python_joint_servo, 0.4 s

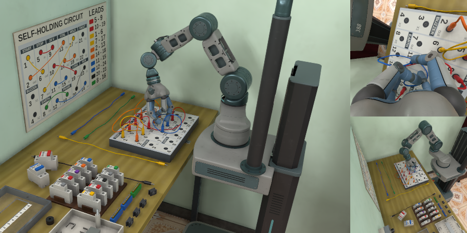R joints 77 -76 30 106 -31 64 56, 377 -69 60, -39 23 -89, 76 -46 -46, 1, tips 0 28 121, 20 0 156, 0 48 158, -21 0 156. Torso joints 587. Base. Camera -162 1314 870, 29 -83 -47, -93 -36 6
arm.servo_j([1.340, -1.320, 0.527, 1.849, -0.549, 1.125, 0.975])
arm.gripper.move(0.001)
arm.move_thumb(0.000, 0.028, 0.121)
arm.move_index(0.020, 0.000, 0.156)
arm.move_middle(0.000, 0.048, 0.158)
arm.move_ring(-0.021, 0.000, 0.156)
torso.move(0.587)
base.move(0.000, 0.000, 0.000)

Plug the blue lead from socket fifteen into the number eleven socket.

arm.servo_j([1.444, -1.512, 0.319, 2.072, -0.315, 0.866, 1.214])
arm.gripper.move(0.000)
arm.move_index(0.021, 0.000, 0.156)
arm.move_middle(0.000, 0.045, 0.158)
arm.move_ring(-0.020, 0.000, 0.157)
